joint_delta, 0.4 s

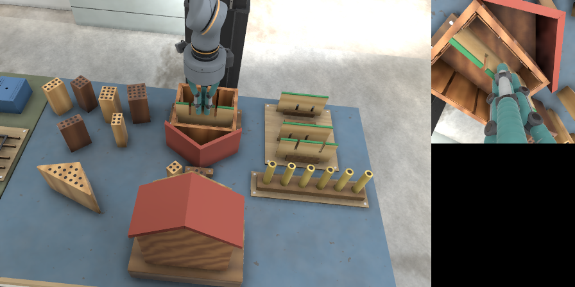R joints 37 -52 47 106 -7 31 -83, 542 0 934, 0 1 -100, 100 -1 0, 10. Torso joints 873. Base. Camera 1178 40 1666, -58 0 -81, -8 100 6

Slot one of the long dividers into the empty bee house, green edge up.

R502500569486523436511490
